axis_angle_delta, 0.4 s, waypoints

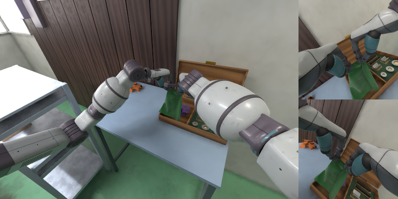R 910 -91 1098, 27 24 -93, 91 24 33, 0, tips 17 54 152, 31 63 155, 6 70 152. L 910 -19 1101, 27 -25 -93, -91 25 -33, 0, tips 17 -55 151, 31 -59 154, 6 -72 152. Base. Camera 289 -304 1554, 65 45 -61, 52 -85 -8

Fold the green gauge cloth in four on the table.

right position: 0.1 -0.6 1.7; thumb: 0.9 3.2 -1.6; index: -0.3 -2.6 -1.2; middle: 0.0 -0.4 -0.1
left position: 0.1 -0.5 1.7; thumb: 0.8 -2.8 -1.3; index: -0.2 2.2 -1.1; middle: 0.0 0.7 -0.3
base: 0.0 0.0 0.0
